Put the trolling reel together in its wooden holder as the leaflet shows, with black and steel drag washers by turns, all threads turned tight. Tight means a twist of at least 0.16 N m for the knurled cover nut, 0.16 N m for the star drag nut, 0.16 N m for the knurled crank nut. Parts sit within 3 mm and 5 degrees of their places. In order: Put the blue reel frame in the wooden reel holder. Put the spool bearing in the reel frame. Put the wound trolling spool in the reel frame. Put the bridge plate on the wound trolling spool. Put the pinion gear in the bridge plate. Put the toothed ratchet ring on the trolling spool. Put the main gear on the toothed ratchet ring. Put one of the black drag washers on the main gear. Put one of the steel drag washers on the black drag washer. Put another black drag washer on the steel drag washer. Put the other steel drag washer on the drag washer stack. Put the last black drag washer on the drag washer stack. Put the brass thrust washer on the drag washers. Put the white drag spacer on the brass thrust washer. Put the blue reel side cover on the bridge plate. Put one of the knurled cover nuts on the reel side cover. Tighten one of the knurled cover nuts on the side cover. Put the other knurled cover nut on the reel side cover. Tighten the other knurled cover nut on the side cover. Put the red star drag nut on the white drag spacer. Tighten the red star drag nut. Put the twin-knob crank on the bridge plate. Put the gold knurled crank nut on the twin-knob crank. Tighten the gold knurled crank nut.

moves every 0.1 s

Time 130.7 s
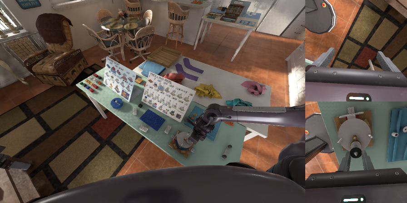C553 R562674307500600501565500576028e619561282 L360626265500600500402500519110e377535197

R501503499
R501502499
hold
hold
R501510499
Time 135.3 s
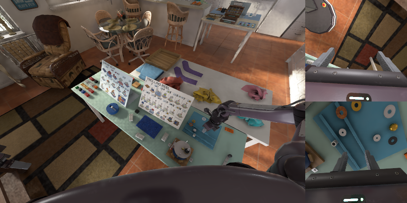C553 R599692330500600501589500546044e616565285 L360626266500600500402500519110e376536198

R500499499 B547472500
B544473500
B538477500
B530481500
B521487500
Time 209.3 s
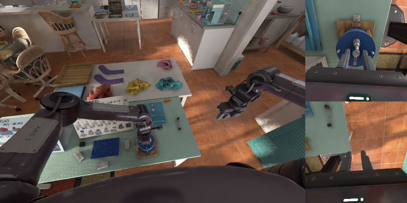C553 R596639325499600500599501512024e627551261 L489678307500600498511498401031e426571296

R465533496 L497466499500499500500e494478504
R460537495 L489463497500493500500
R459538495500501500500 L479463496500485500500
R458539495 L466468494500481500500
R458538495501501500500 L455474493500480500500
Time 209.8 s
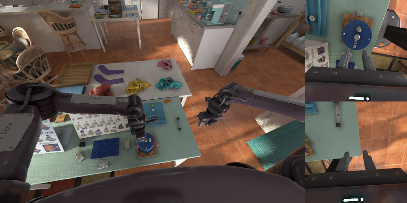C553 R575659323499600500599501511034e621557275 L480660305501600498530498405031e413560293

R459538494 L449480492500479500500
R460538495 L448484492500479501500
R461538495e471522532 L449486492500479501500
R463535495500501500500 L449487492500479500500
R471527496 L448489491500479500500
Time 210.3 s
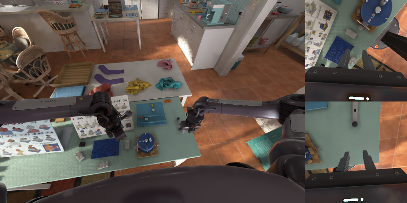C553 R554681321500600500599500510034e609569292 L453650301501600499565499424031e389554276

R480518496 L447489491500479501500
R490508498501500500500 L448489492500479501500
R497502498 L448489492500479501500
L448489492500479501500e479493455
L448490492500480500500e483494456
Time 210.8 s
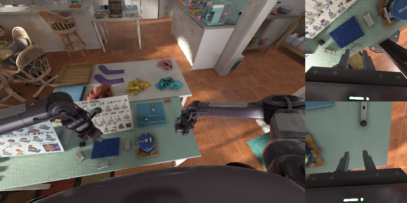C553 R549686320500600500600500510034e605573295 L424645298501600500590499455031e373551251

L448490492500480500500e488497457
L448490492500479501500e492499460
R500499500 L448489492500479501500
L448489492500479501500
L449488492500480501500
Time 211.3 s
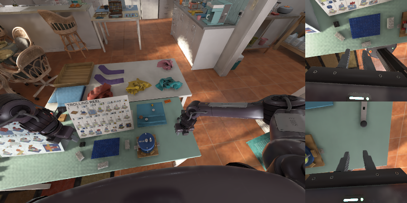C553 R549686320500600500600500510034e605573295 L396639294500600500600500494031e369551228

L452488492500481501500
L461489494500484501500
L472492495500488501500
L486495497500494501500
hold
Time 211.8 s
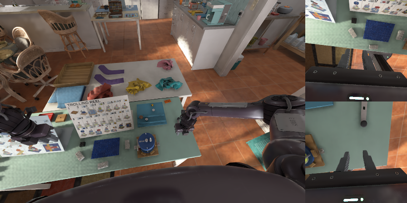C553 R549686320500600500600500510034e605573295 L377635291500600500598500519031e370551219

L501499500500500500500
hold
hold
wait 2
L502499499
L503499499
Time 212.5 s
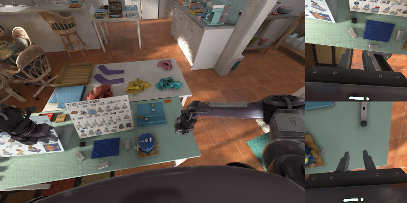C553 R549686320500600500600500510034e605573295 L377635291500600500598500520031e369551220

hold
hold
hold
B503500503
B510502511
B521505522
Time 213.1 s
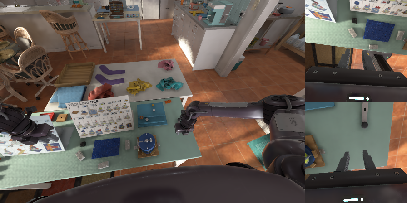C553 R549686321500600501600500510034e604573296 L377635292500600501598500519031e369551221

B531507533
B538509541
B542510546
B543511547
B540510544
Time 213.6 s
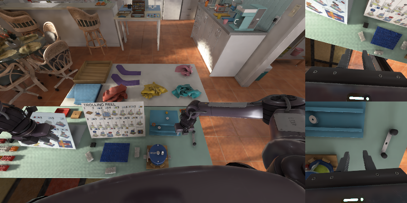C553 R549686320500600500600500510034e604573294 L377635291500600500598500519031e369551219

B535508539
B527506530
B518504520
hold
hold
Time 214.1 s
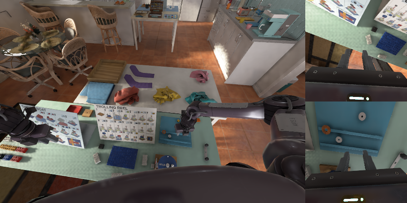C553 R550686319500600500600500510034e606573293 L378635290500600500598500519031e370551217

hold
hold
hold
hold
hold
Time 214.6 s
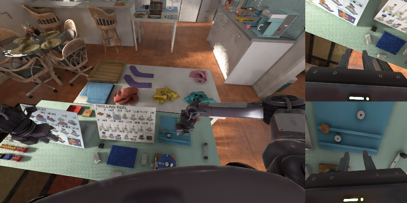C553 R549686320500600500600500510034e604573295 L377635291500600500598500519031e369551220

hold
hold
hold
R493505501500501500500
R482511504500502500500
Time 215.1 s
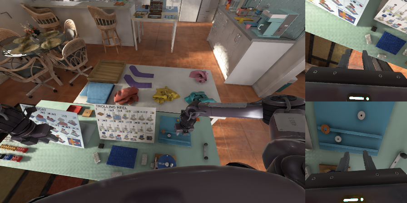C553 R547687321500600500600500509034e603574296 L377635291500600500598500520031e369551220

R471516508500503500500
R465520509500503500500
R470524506500503500500
R481524504501503500500
R493518501
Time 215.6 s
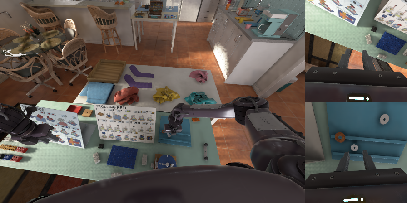C553 R533699324500600500600500504034e589583301 L377635291500600500598500520031e370551219

R500511499
R502505500
hold
hold
R500499499
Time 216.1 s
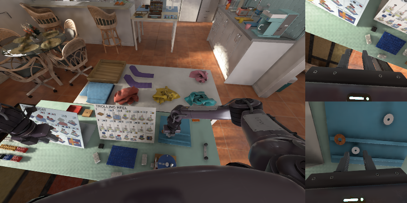C553 R532702325500600500600500503034e586585302 L377635291500600500598500520031e369551219

hold
hold
R501507499500501500500
R501514500499502501500
R501514500
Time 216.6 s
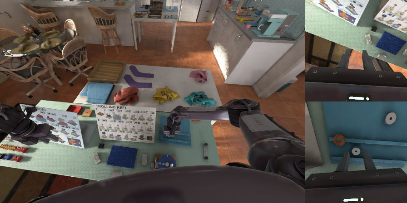C553 R532704324500600500600500502034e585587301 L377635291500600500598500520031e369551220

R500510500
R501509499
R501508499
R501505499
hold
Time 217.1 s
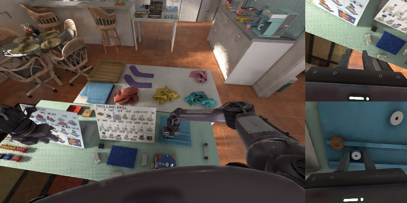C553 R532710325499600499600501502034e583589301 L377635291500600500598500520031e370551219

hold
R501499499501500500485
hold
hold
hold
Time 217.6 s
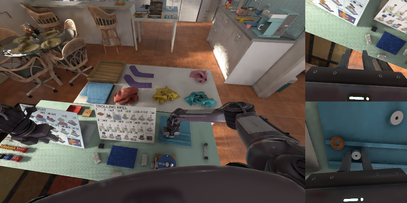C553 R532710325499600500600501502022e583589301 L377635291500600500598500520031e370551219

hold
hold
R501484499500500500496
R501469498500497500500
R501466494500481500500
R500471486499464500500e507477509
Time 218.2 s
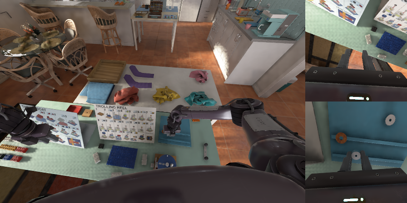C553 R532700323499600501599501514022e588584302 L377635291500600500598500519031e370551219

R498476479500457499500
R495480474500456499500
R493482471500456500500
R492483472500456500500
R492482472500455500500
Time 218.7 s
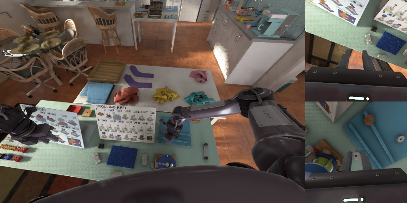C553 R529689312500600500563500578022e589574305 L377635291500600500598500520031e370551219

R492481473499455500500
R492480474499456500500e490484510
R493479474500456500500e489483510
R495478475500456500500
R496477475500456500500
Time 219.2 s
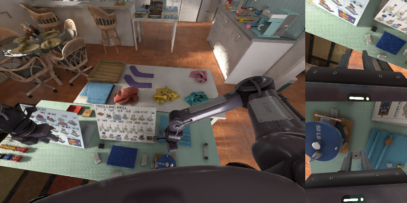C553 R524677296499600500475500597022e586566310 L377635291500600500598500520031e370551220

R497476474500457500500
R498477475500459500500
R500486479500462499500
R501496484500466499500
R501504491500479500500
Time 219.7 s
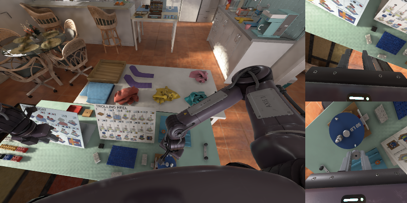C553 R523669285500600500415500553022e580559314 L377635291500600500598500520031e370551220

R501507496
R502505499
R502502500500500500500
hold
hold
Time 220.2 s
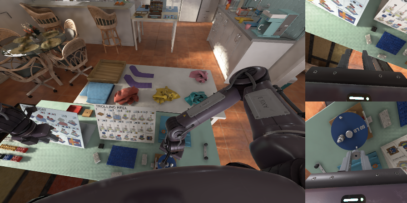C553 R523671284500600500412500547022e579561313 L377635291500600500598500519031e369551220

R500506499
R500512499
R500515499
R499514499
R500512499
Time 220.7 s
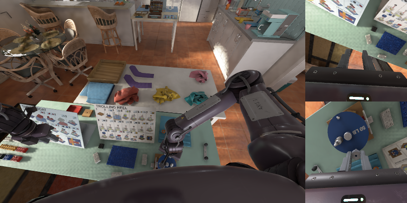C553 R523677284500600500412500548022e578565313 L377635291500600500598500520031e370551220

R501510499
R502509499
R501507499
R501504499
hold
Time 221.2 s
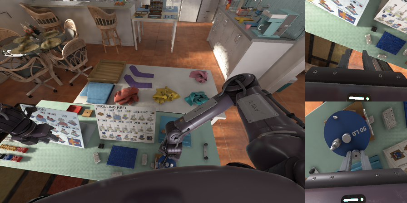C553 R523681284500600500412500548022e577567313 L377635291500600500598500519031e370551220

hold
R500500498500523501500
R501500498500547501500e520520487
R501500498500555501500
R501500498500556501500
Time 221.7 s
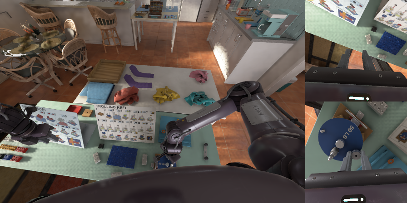C553 R523681284500600500450500587022e583573309 L377635291500600500598500520031e370551219

R501500498500556500500
R501500498500556500500
R501500498500556501500
R501500498500556501500
R500500498500556501500
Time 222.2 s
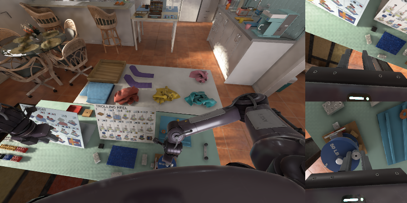C553 R523681284500600501551500586022e589581303 L377635291500600500598500520031e370551219

R500500498499555501500
R500500498499555501500
R500500498500556500500e504510492
R500500498500556500500e501505496
R500500498500556501500
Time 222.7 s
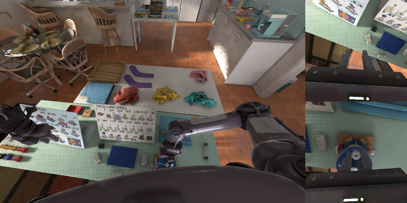C553 R523681284500600500600500498022e592586298 L377635291500600500598500520031e369551220

R500500498500555501500
R500500498499555501500e503509492
R500500498499556501500
R500500498500556501500
R500500498500555501500
